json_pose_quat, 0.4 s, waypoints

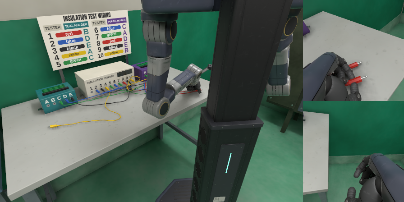R 443 -339 154, -4 40 -91, 100 9 0, 12, tips 17 28 106, 17 66 108, 6 43 74, -10 40 66, -21 39 59. L 390 -55 10, 7 -40 -92, -98 -18 1, 0, tips 18 -35 106, 19 -56 107, 6 -43 69, -10 -40 61, -21 -40 55. Base. Camera -599 273 532, 87 -3 -50, -6 -100 -3
{"right": {"position": [0.443, -0.339, 0.154], "rotation": [0.153, -0.661, -0.721, -0.140], "gripper": 0.012, "thumb": [0.017, 0.028, 0.106], "index": [0.017, 0.066, 0.108], "middle": [0.006, 0.043, 0.074], "ring": [-0.010, 0.040, 0.066], "little": [-0.021, 0.039, 0.059]}, "left": {"position": [0.390, -0.055, 0.010], "rotation": [0.134, 0.751, -0.628, 0.156], "gripper": 0.000, "thumb": [0.018, -0.035, 0.106], "index": [0.019, -0.056, 0.107], "middle": [0.006, -0.043, 0.069], "ring": [-0.010, -0.040, 0.061], "little": [-0.021, -0.040, 0.055]}, "base": [0.000, 0.000, 0.000]}

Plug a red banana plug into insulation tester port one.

{"right": {"middle": [0.006, 0.044, 0.073]}, "left": {"position": [0.363, 0.030, 0.048], "rotation": [0.109, 0.839, -0.504, 0.175], "thumb": [0.019, -0.048, 0.099], "index": [0.021, -0.045, 0.100], "middle": [0.006, -0.043, 0.064], "ring": [-0.010, -0.041, 0.057], "little": [-0.021, -0.041, 0.052]}}
